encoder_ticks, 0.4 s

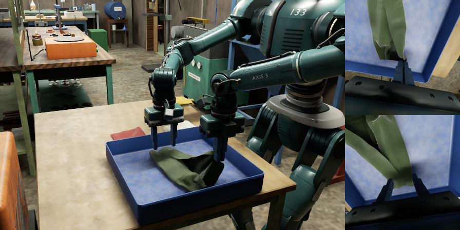R joints 66 12 -78 70 66 -89 -30, 512 -33 72, -1 -1 -100, 100 -6 -1, 50. L joints 91 36 -113 106 84 -69 -25, 428 143 96, 1 0 -100, -100 9 -1, 2. Torso joints 440. Base. Camera 891 757 518, -43 -83 -37, -89 45 2
2804,2180,1160,2849,2800,1034,1708,50,3087,2461,768,3249,3006,1265,1766,2,440,0,0,2048

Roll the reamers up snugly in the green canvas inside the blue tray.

2803,2184,1159,2852,2800,1035,1708,43,3087,2461,768,3250,3006,1265,1766,5,440,0,0,2048
